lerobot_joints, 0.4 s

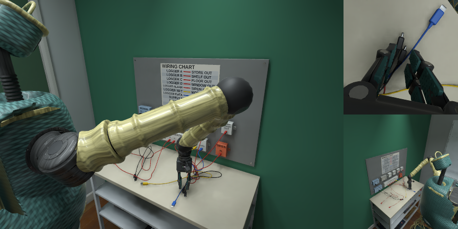R joints 121 47 26 120 -84 -51 -149, 578 -320 52, -11 -5 -99, -44 90 0, 28. Torso joints 710. Camera -180 -747 766, 79 52 -34, 54 -84 -2
{"j1.pos": 120.9, "j2.pos": 46.6, "j3.pos": 26.0, "j4.pos": 119.5, "j5.pos": -84.1, "j6.pos": -51.0, "j7.pos": -149.1, "grip.pos": 25, "t1.pos": 709.8}

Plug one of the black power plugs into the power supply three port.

{"j1.pos": 121.2, "j2.pos": 46.6, "j3.pos": 25.6, "j4.pos": 119.8, "j5.pos": -83.9, "j6.pos": -51.6, "j7.pos": -149.7, "grip.pos": 21, "t1.pos": 709.2}
